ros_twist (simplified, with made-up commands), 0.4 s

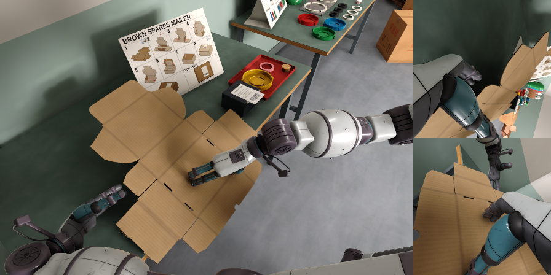R 584 58 800, 46 2 -89, 45 86 26, 119, tips 21 -14 152, 30 130 154, 6 131 154. L 730 310 883, -26 -96 13, -59 26 76, 119, tips 21 14 152, 30 -130 154, 6 -130 155. Base. Camera 296 481 1540, 41 -54 -74, -80 -60 0

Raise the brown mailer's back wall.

right_twist: {linear: {x: 0.000, y: 0.000, z: 0.000}, angular: {x: 0.00, y: 0.00, z: 0.00}}
right_gripper: {position: 0.110}
right_thumb: {thumb_x: 0.000, thumb_y: 0.000, thumb_z: 0.000}
right_index: {index_x: 0.000, index_y: 0.000, index_z: 0.000}
right_middle: {middle_x: 0.001, middle_y: -0.004, middle_z: 0.003}
left_twist: {linear: {x: 0.008, y: -0.194, z: -0.005}, angular: {x: -0.24, y: -0.01, z: -0.16}}
left_gripper: {position: 0.119}
left_thumb: {thumb_x: 0.000, thumb_y: 0.000, thumb_z: 0.000}
left_index: {index_x: 0.000, index_y: 0.000, index_z: 0.000}
left_middle: {middle_x: 0.000, middle_y: 0.000, middle_z: 0.000}
cmd_vel: {linear: {x: 0.000, y: 0.000}, angular: {z: 0.000}}
